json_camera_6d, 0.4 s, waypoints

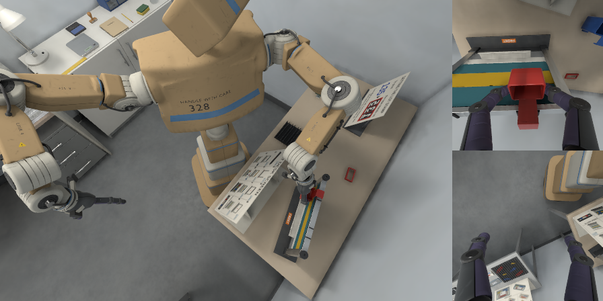R -422 197 708, 5 41 91, 94 -32 9, 126, tips 0 -74 146, 0 74 147. L 335 172 856, 40 51 76, 41 -84 35, 49, tips 0 32 145, 0 -33 146. Base. Camera 1149, -5 -41 -91
{"right": {"position": [-0.422, 0.197, 0.708], "rotation": [-0.325, -0.855, 0.404, 0.944, -0.318, 0.087], "gripper": 0.126, "thumb": [0.000, -0.074, 0.146], "index": [0.000, 0.074, 0.147]}, "left": {"position": [0.335, 0.172, 0.856], "rotation": [-0.822, -0.173, 0.542, 0.408, -0.844, 0.350], "gripper": 0.049, "thumb": [0.000, 0.032, 0.145], "index": [0.000, -0.033, 0.146]}, "base": [0.000, 0.000, 0.000]}

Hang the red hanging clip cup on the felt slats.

{"right": {"position": [-0.422, 0.197, 0.708], "rotation": [-0.325, -0.855, 0.405, 0.944, -0.317, 0.087], "gripper": 0.126, "thumb": [0.000, -0.074, 0.146], "index": [0.000, 0.074, 0.147]}, "left": {"position": [0.336, 0.172, 0.856], "rotation": [-0.822, -0.171, 0.544, 0.408, -0.842, 0.352], "gripper": 0.034, "thumb": [0.000, -0.004, 0.131], "index": [0.000, 0.018, 0.121]}, "base": [0.000, 0.000, 0.001]}
